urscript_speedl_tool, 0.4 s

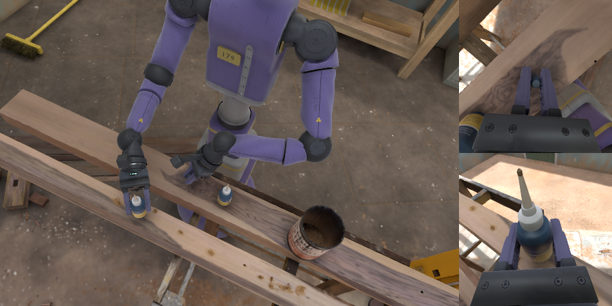R -130 773 282, 23 21 -95, -97 0 -23, 35. L -16 843 407, -48 86 -15, -29 0 96, 11. Camera 1760, 10 86 50, 99 -12 0

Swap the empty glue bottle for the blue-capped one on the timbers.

speedl(in_tool([-0.004, 0.002, 0.001, 0.00, 0.00, 0.00]), a=5) # right
rq_move(158) # right
speedl(in_tool([-0.022, 0.000, 0.037, 0.00, 0.00, 0.00]), a=5) # left
rq_move(253) # left
